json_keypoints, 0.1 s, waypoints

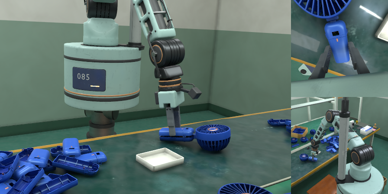R 482 411 777, 3 18 -98, 98 -17 -1, 39. Camera 1338 515 1077, -95 -22 -22, -24 97 5
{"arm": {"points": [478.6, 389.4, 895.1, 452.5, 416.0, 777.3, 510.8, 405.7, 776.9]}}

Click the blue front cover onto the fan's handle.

{"arm": {"points": [478.5, 389.5, 890.0, 455.5, 415.8, 772.1, 507.8, 406.6, 771.9]}}
